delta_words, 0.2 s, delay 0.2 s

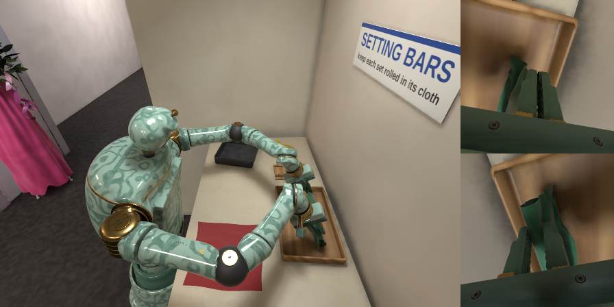R 278 709 509, 53 85 -3, -84 52 11, 16. L 300 708 714, 52 85 -3, 85 -52 -9, 4. Base. Camera 786, -3 57 82, 100 5 0

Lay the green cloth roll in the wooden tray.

R left 18 down 4 away 1 tipaway 0 close 7 L left 17 down 5 close 2 B500500500
